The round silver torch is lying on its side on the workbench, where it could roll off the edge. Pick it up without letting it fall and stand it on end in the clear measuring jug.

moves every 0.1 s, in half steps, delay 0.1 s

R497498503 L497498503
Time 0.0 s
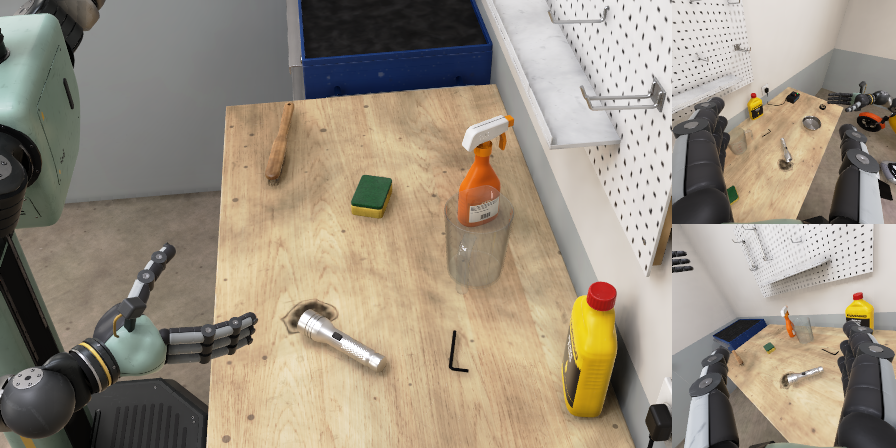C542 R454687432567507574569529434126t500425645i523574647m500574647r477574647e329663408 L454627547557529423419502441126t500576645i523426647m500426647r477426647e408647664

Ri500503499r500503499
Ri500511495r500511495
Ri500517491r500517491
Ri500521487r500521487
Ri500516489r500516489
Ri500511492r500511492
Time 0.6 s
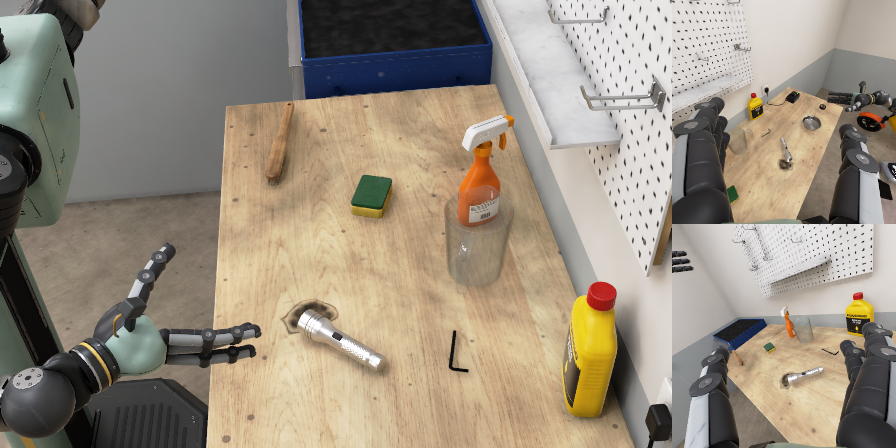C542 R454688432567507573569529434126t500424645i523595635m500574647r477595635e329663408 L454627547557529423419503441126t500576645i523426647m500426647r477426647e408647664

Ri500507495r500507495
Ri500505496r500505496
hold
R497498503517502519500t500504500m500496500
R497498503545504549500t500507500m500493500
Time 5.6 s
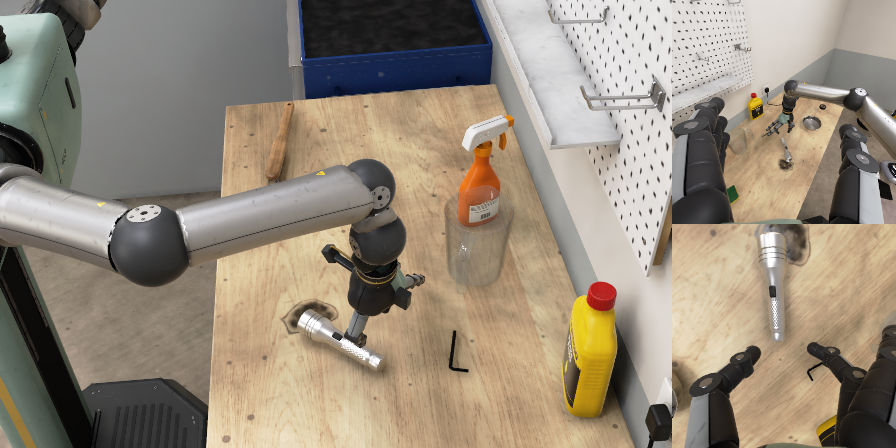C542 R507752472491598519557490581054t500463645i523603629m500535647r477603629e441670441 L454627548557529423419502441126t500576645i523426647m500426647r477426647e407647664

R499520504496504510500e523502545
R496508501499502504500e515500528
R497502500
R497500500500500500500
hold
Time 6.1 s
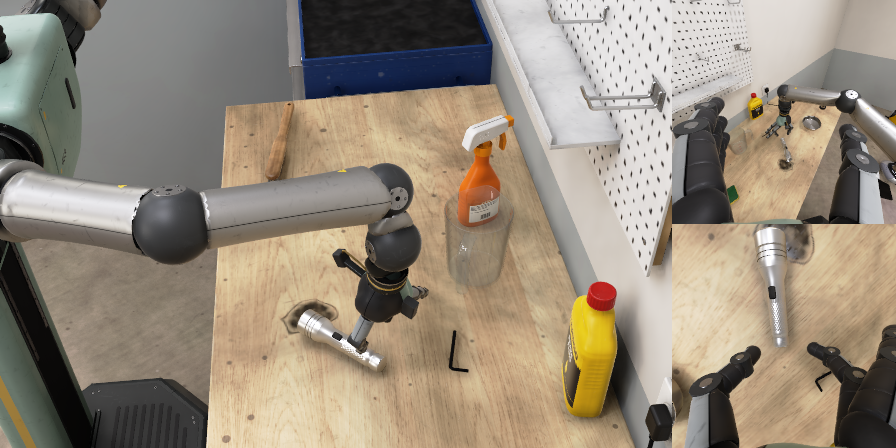C542 R507755472487598517559494580054t500463645i523603629m500535647r477603629e444670446 L454627547557529423419503441126t500576645i523426647m500426647r477426647e407647664

hold
R496504501t500502500i500499501m500496500r500499501
R494514500t500506499i500495504m500491498r500495504
R493528499t500503500i500501500m500497500r500501500e501506501
R492542500t500503500i500501499m500496500r500501499e501506501
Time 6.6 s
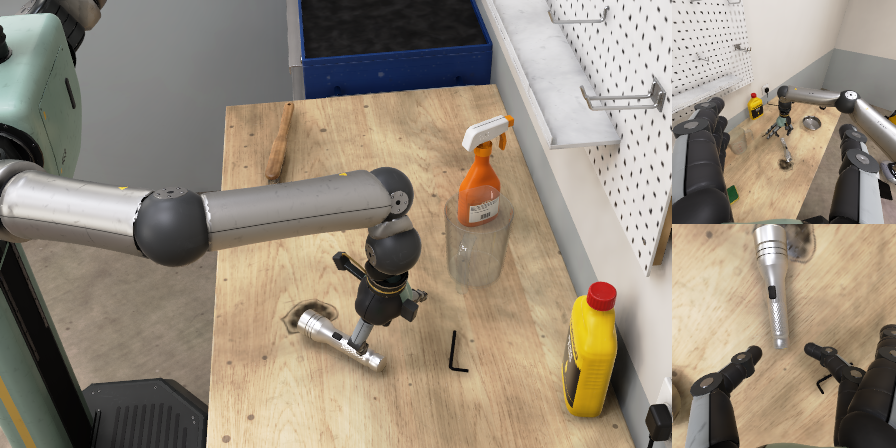C542 R506759472487598517559494580045t500467644i523600631m500529646r477600631e444671446 L454627548557529423419502441126t500576645i523426647m500426647r477426647e407647664

R492548500t500508499i500498502m500490498r500498502e504514504
R494548500500498500500t500503500i500501499m500499500r500501499
R496544501i500501499m500499500r500501499
R496532501t500505499i500499501m500494499r500499501
R496522501t500500501i500501499m500500501r500501499
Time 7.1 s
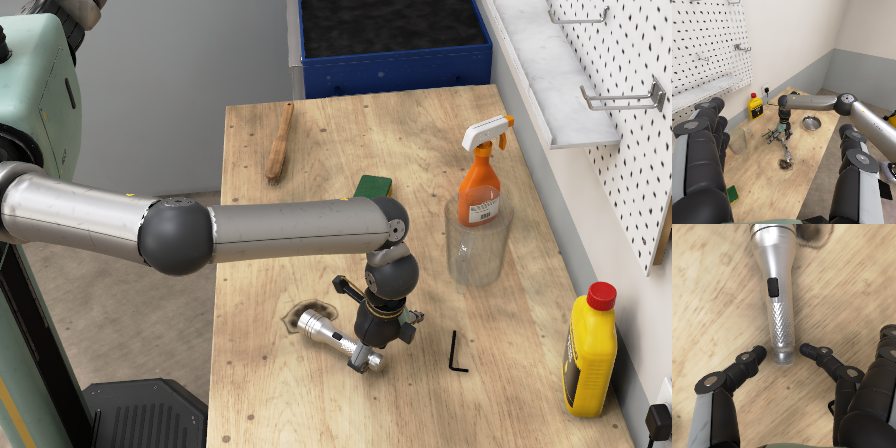C542 R505771472486598517559494581036t500471644i523601630m500525645r477601630e445676446 L454627547557529423419502441126t500576645i523426647m500426647r477426647e407647664

R497512500t500503500i500499501m500496500r500499501
R497506500t500499501i500502499m500505502r500502499
Rm500504501
Rm500501501
Rt500503500m500495500
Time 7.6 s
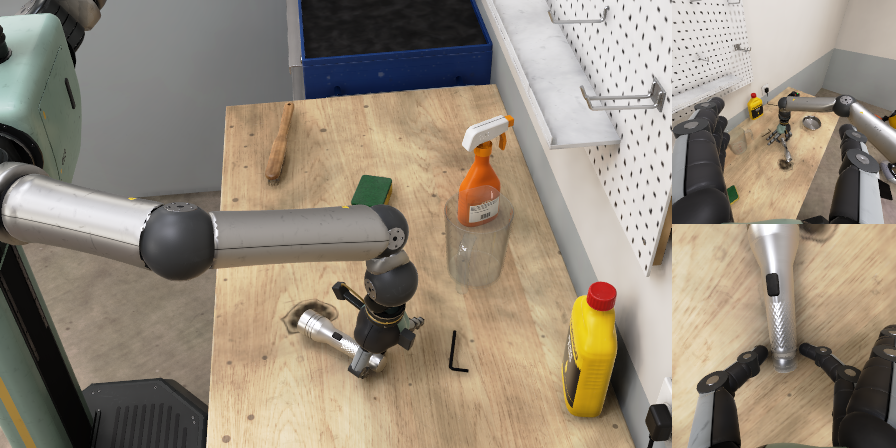C542 R505773472486598517559494581036t500472645i523602630m500526647r477602630e445677446 L454627548557529423419503441126t500576645i523426647m500426647r477426647e407647664

Rt500507500m500491500
Rt500510500m500494500
Rt500507500m500494500
Rt500502499m500493498
Rt500508497i500499501m500482493r500499501
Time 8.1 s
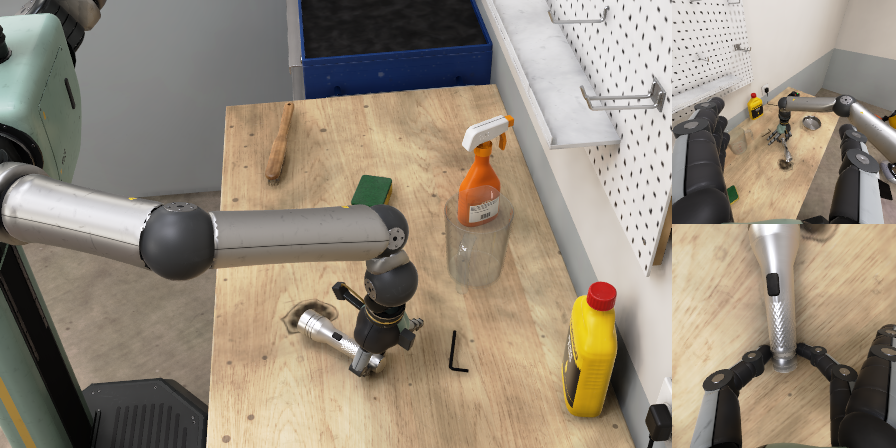C542 R505773472486598517559494581026t500477645i523601631m500520648r477601631e445677446 L454627547557529423419503441126t500576645i523426647m500426647r477426647e407647664

Rt500515494i500496504m500473488r500496504
Rt500517493i500493506m500473487r500493506
Rt500518493i500493506m500473488r500493506
Rt500512496i500494505m500481493r500494505
Rt500507498i500494504m500488496r500494504
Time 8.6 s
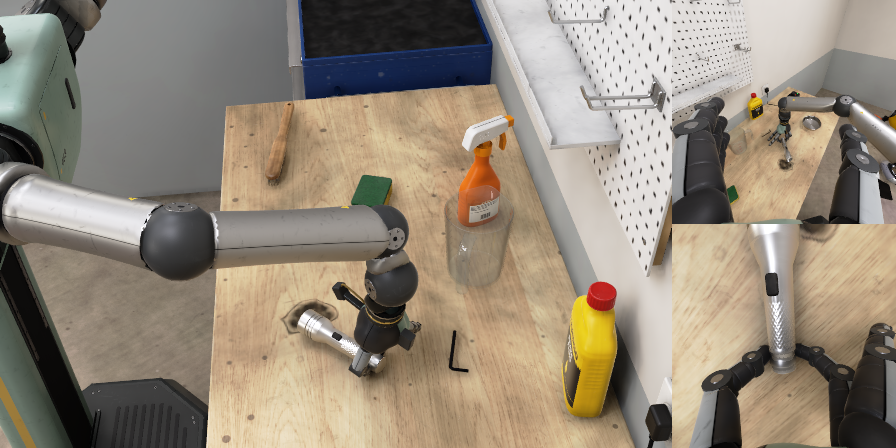C542 R505773472486598517559494581022t500478644i523593637m500518646r477593637e445677446 L454627547557529423419502441126t500576645i523426647m500426647r477426647e407647664

hold
Ri500497502r500497502
Ri500496503m500487495r500496503
hold
R494498500i500499501r500499501
Ri500502499r500502499
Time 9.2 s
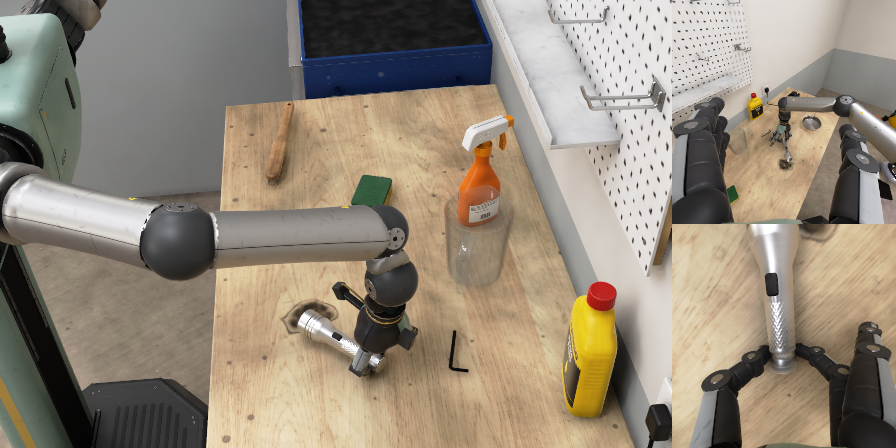C542 R505773472486598517559494581023t500477644i523587642m500518647r477587642e445677445 L454627548557529423419502441126t500576645i523426647m500426647r477426647e407647664

hold
hold
R496492501
R494484503
R493468504501500501500
R489452509499498501500e500468508
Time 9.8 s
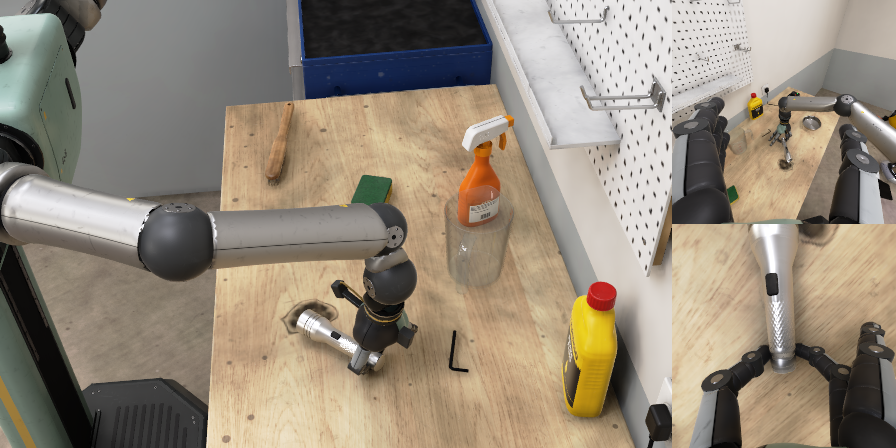C542 R505771473486598517559494581023t500477644i523589640m500518647r477589640e444676445 L454627547557529423419502441126t500576645i523426647m500426647r477426647e407647664

R488436521496492499500e496448510
R484428531491486495500t500509498m500486495
R478428540487480488500t500511497m500483494
R471434544486478483500t500513496m500481492e482438499
R465446542484478479500t500514495m500478491e476438493
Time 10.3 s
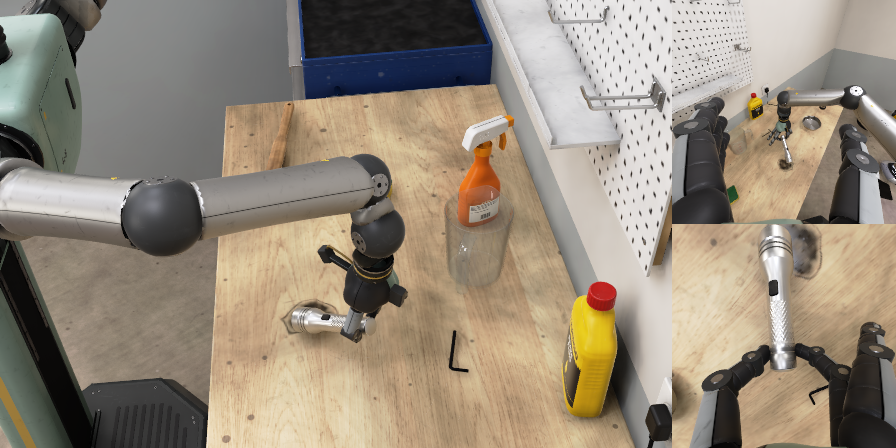C542 R501754480491599508548497588023t500477645i523589640m500518646r477589640e440660444 L454627548557529423419502441126t500576645i523426647m500426647r477426647e407647664

R461456535484482476500t500516494m500476489
R458464532485484475500t500518493m500474488
R457470528487484473500
R457474525488486472500m500474488
R457474522491486469500
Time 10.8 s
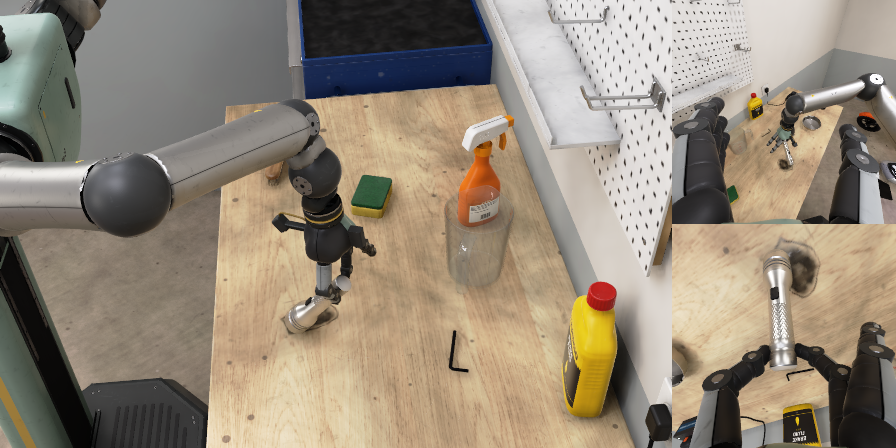C542 R491743489516599495532500595022t500478644i523589640m500517646r477589640e433651438 L454627548557529423419502441126t500576645i523426647m500426647r477426647e407647664

R457474519491486469500
R456474516491486469500e480478492
R462472516491488469500e484476499
R471470516494488469500e489480503
R489464520494486469500
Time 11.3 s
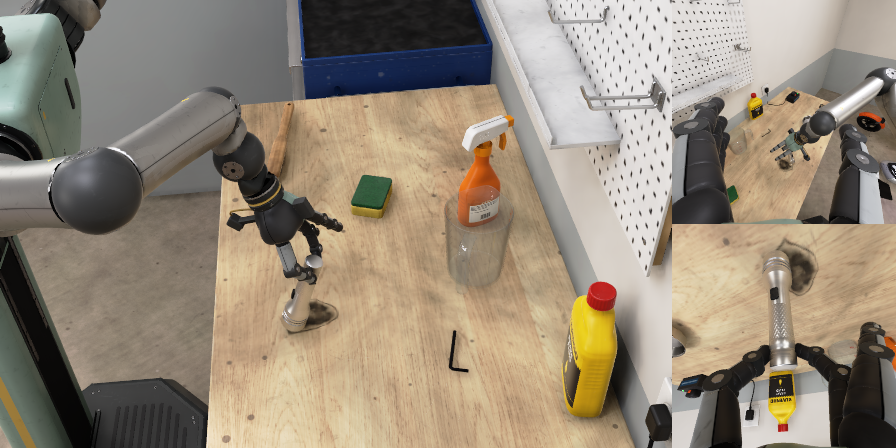C542 R481736494546588491520500598021t500478644i523589640m500517646r477589640e427645435 L454627547557529423419502441126t500576645i523426647m500426647r477426647e407647664

R507460521494484469500
R523456522495482470500 L497500500
R534450525498478473500
R550442529500474480500
R563436530500470489500
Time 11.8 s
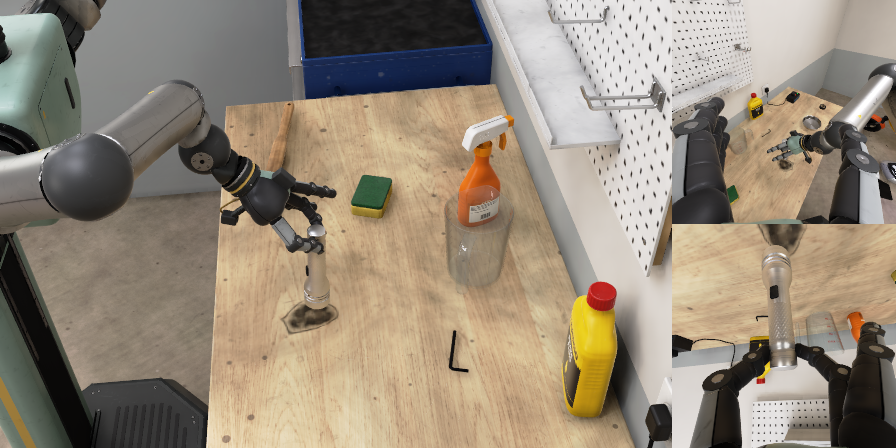C542 R487724500569572499502500600021t500478644i523589640m500517646r477589640e425643434 L454627548557529423419502441126t500576645i523426647m500426647r477426647e407647664

R571436530501468496500
R574438530501466499500
R578440531501466499500
R581442531501468499500
R581448534501468499500
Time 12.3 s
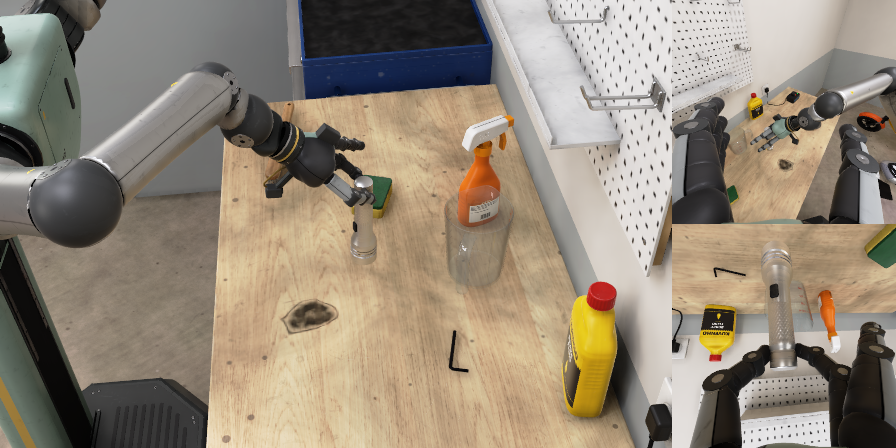C542 R509708509568570520471500596021t500478644i523589640m500517646r477589640e425647431 L454627547557529423419503441126t500576645i523426647m500426647r477426647e407647664

R583454535501466499500e526500531
R587460537501466499500e533498543
R591468535501468499500e542502554
R590480537501468499500e549510564
R586492535500470497500e549514573
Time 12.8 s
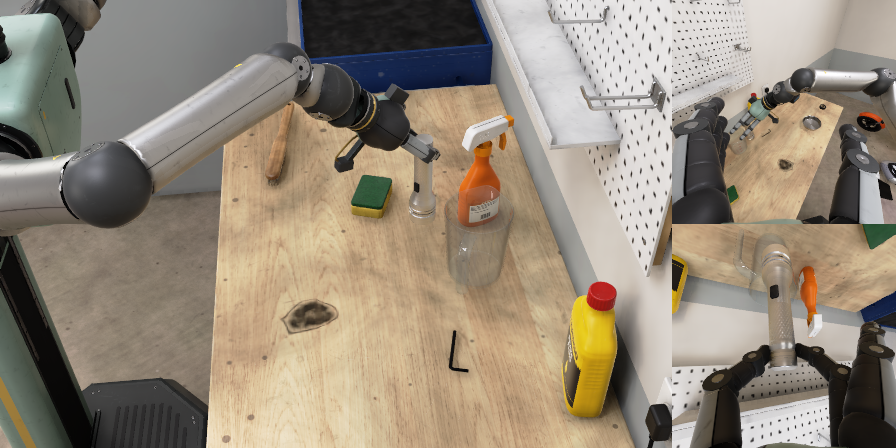C542 R534698520558570540444499583021t500478644i523589640m500517646r477589640e435648443 L454627547557529423419503441126t500576645i523426647m500426647r477426647e407647664

R573500531500478497500
R554500524501488499500
R533498515501496499500
R517500508
R506498503
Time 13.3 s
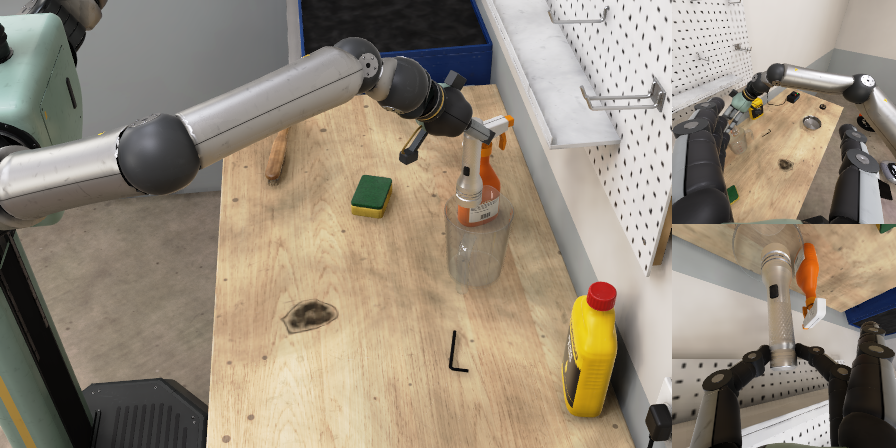C542 R550698527552570549432499573021t500478644i523589640m500517646r477589640e443651457 L454628548557529423419502441126t500576645i523426647m500426647r477426647e407647664

hold
hold
hold
R500506503
R504516504
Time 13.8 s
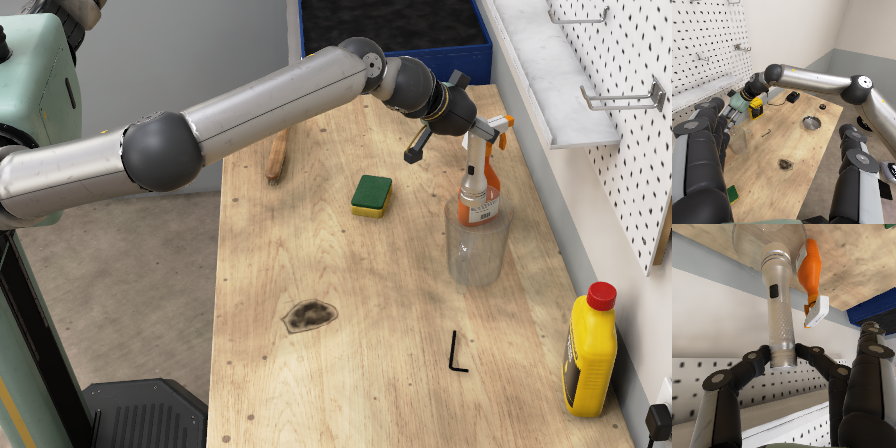C542 R551699527553570549432500574021t500478644i523589640m500517646r477589640e443651458 L454627548557529423419502441126t500576645i523426647m500426647r477426647e407647664

R504538504
R501558501
R499572501
R499578499
R497580497
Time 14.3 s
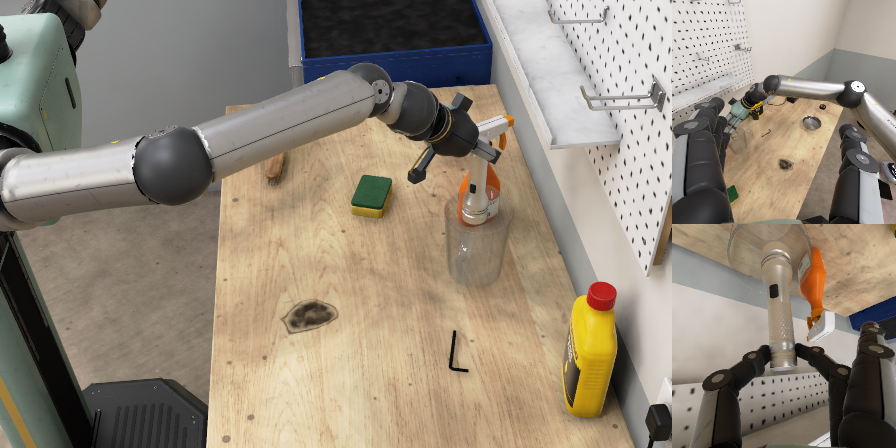C542 R552714528552570549432499574021t500478644i523589640m500517646r477589640e446660457 L454627548557529423419502441126t500576645i523426647m500426647r477426647e407647664

R497580497e511538500
R496574501
R496562501499500499500
R496552499
R497538497
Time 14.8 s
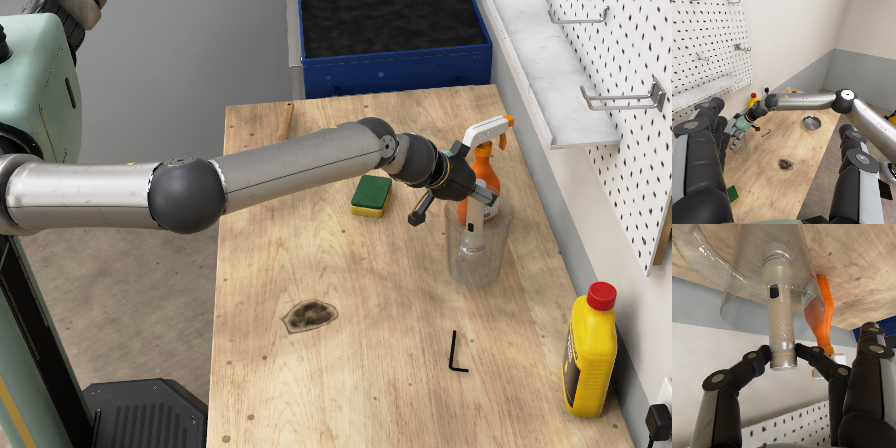C542 R552735528553570549432500574021t500478644i523589640m500517646r477589640e448669456 L454627548557529423419502441126t500576645i523426647m500426647r477426647e407647664

R497526497
R497518500
R497510500
R496508499
hold
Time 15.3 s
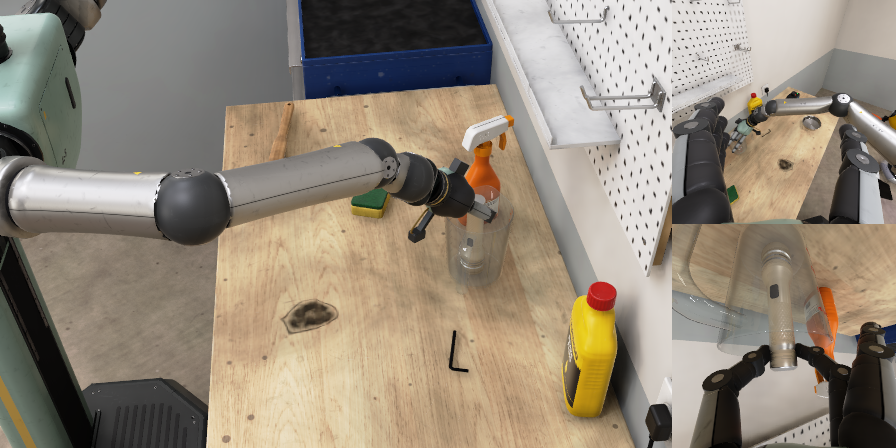C542 R552740528553569549432500574021t500478644i523589640m500517646r477589640e448672456 L454627548557529423419503441126t500576645i523426647m500426647r477426647e407647664

hold
hold
hold
R496504501t500513495m500480492
R497500500t500504499m500493498
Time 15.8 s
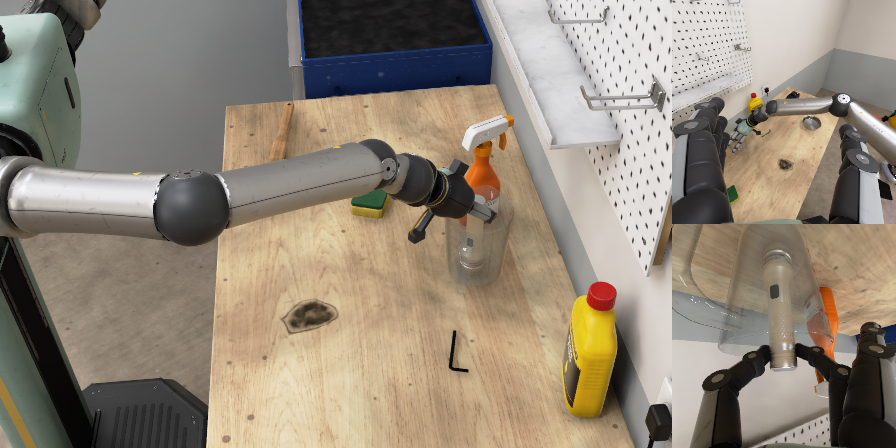C542 R552740528553569549432500574021t500478644i523589640m500517646r477589640e449672456 L454627548557529423419502441126t500576645i523426647m500426647r477426647e407647664

R497498500t500499500m500500501
Rm500501500
hold
Rt500499500m500500499
Rt500497500m500502500
Rt500492500i500504497m500509500r500504497
Rt500490500i500507495m500510500r500507495
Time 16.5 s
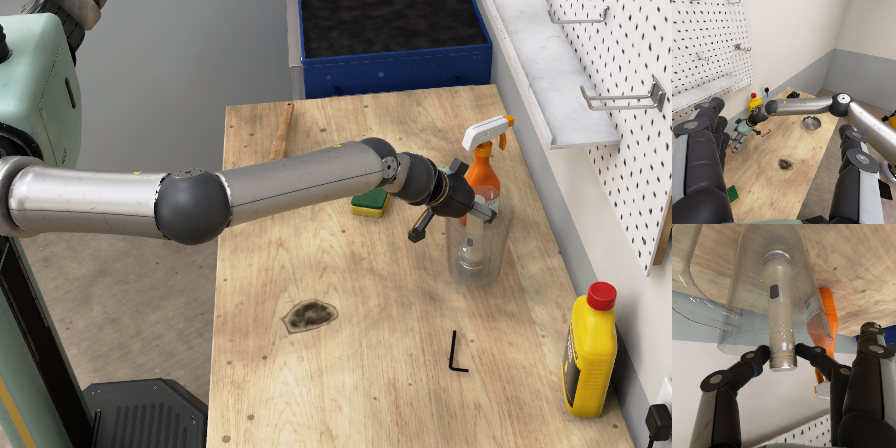C542 R552740528553570548432500574028t500475645i523589640m500520646r477589640e449672456 L454627548557529423419502441126t500576645i523426647m500426647r477426647e407647664

Rt500494500i500510492m500507500r500510492
Rt500498500
Rt500499500m500503500
R494492497i500506495m500503500r500506495
R490484493
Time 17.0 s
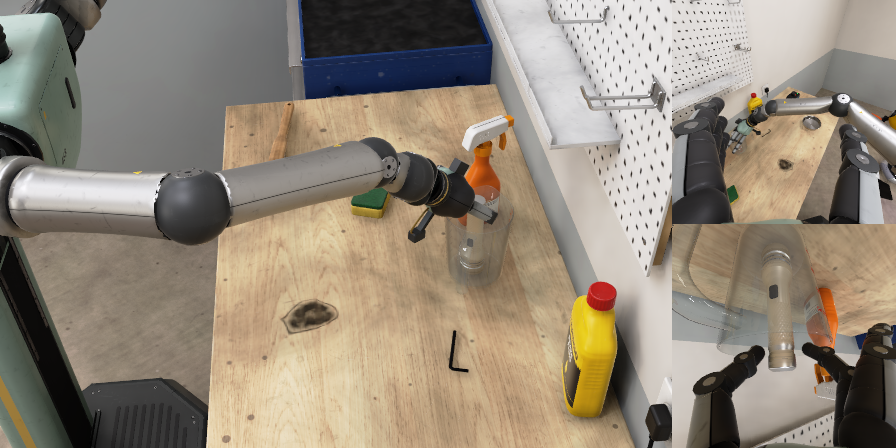C542 R552740528553570548432500574045t500468645i523597634m500530647r477597634e448671455 L454627548557529423419502441126t500576645i523426647m500426647r477426647e407647664

R483472486t500498500i500507494m500502500r500507494
R476460479i500503497m500502500r500503497
R467452471501500499500t500497500m500503500
R460448464503500497500m500502500e469468451
R453450457506500494500t500495500m500505500e459476436
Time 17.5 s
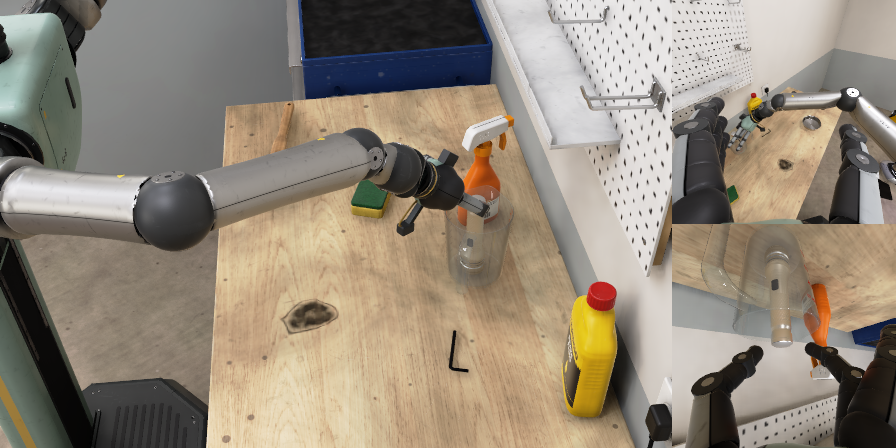C542 R545729522554569549433500574050t500466645i523602630m500533647r477602630e442665445 L454627548557529423419502441126t500576645i523426647m500426647r477426647e407647664

R447452454510498490500t500498500m500502500
R442456447512498487500t500495500m500504500
R442462447512500487500t500498500m500501500
R448466453510500490500t500495500m500505500
R455474463506498494500t500498500m500502500
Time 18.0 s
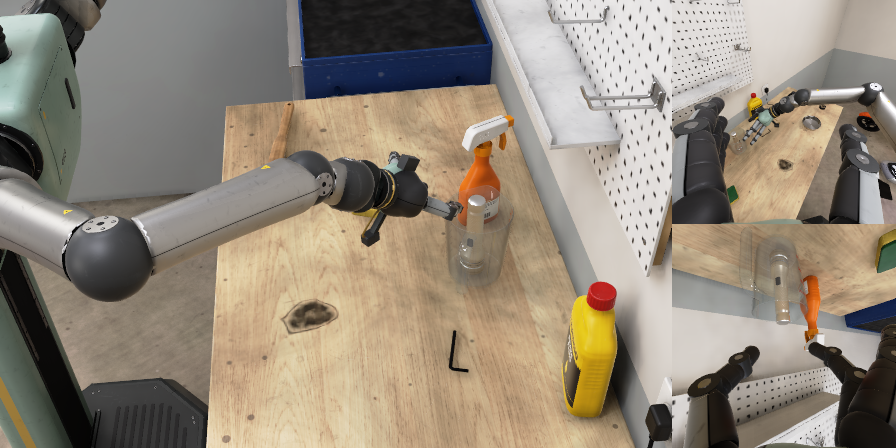C542 R531718508561557555433500574058t500461645i523602629m500537647r477602629e426666423 L454627547557529423419503441126t500576645i523426647m500426647r477426647e407647664

R468482475t500496500m500505500
R480490486t500493500m500507500
R490494496
hold
R497498500
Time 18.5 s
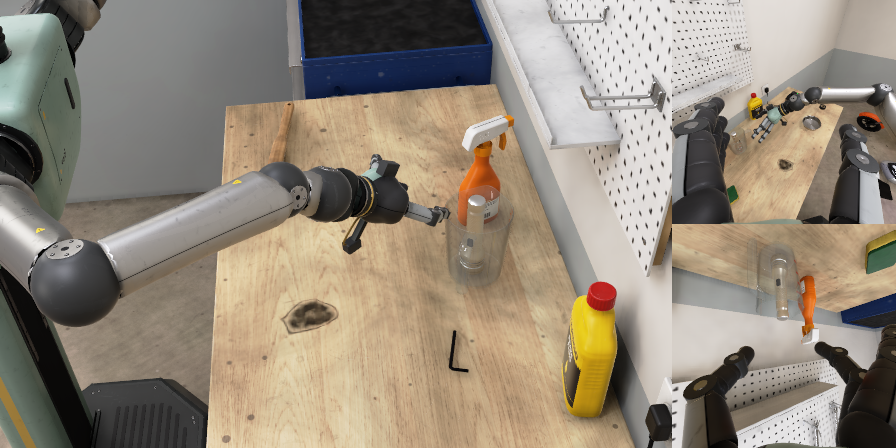C542 R526715504561556556432500573073t500454645i523602629m500545647r477602629e421666418 L454627547557529423419502441126t500576645i523426647m500426647r477426647e407647664

hold
R497498500
hold
hold
hold
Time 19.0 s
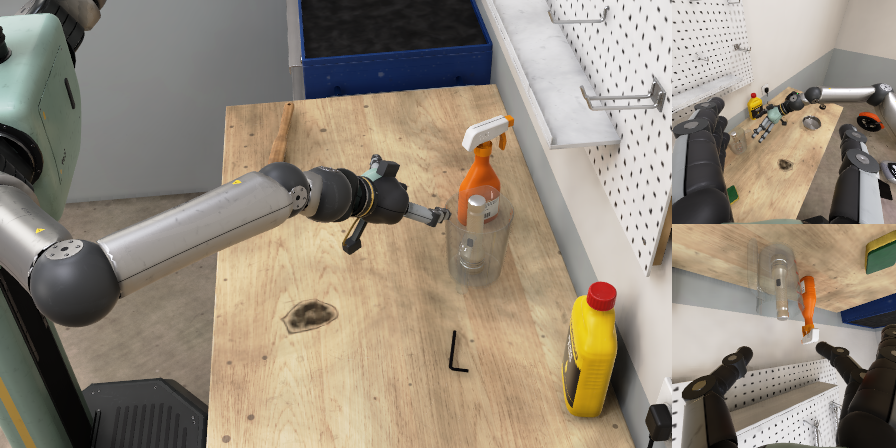C542 R526715504561556556432500573074t500454645i523602629m500545647r477602629e421666418 L454627547557529423419503441126t500576645i523426647m500426647r477426647e407647664

hold
hold
hold
hold
hold
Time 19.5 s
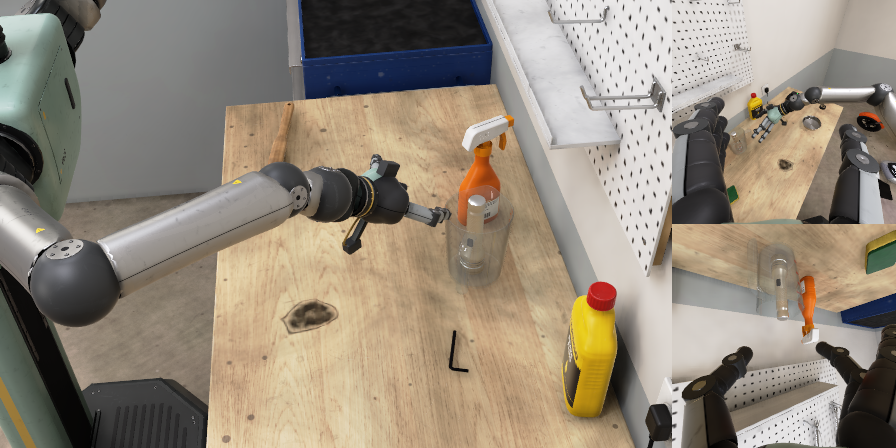C542 R526715504561556556432500573074t500454645i523602629m500545647r477602629e421666418 L454627547557529423419503441126t500576645i523426647m500426647r477426647e407647664

done
